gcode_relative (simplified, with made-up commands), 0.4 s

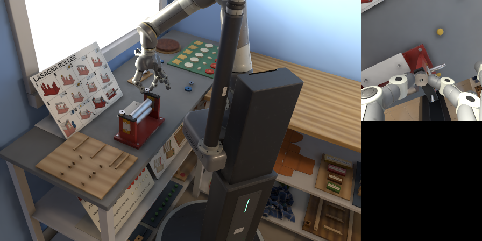R 416 237 1027, -1 2 -100, 22 -98 -2, 20, tips 0 -24 176, 30 98 175, 0 20 178, -30 95 177. Base. Camera -822 657 1870, 71 -35 -62, -38 -92 8

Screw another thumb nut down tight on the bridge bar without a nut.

G91 G1 X-0.5 Y0.7 Z-0.2 A0.1 B-0.4 C-37.8 S5.5
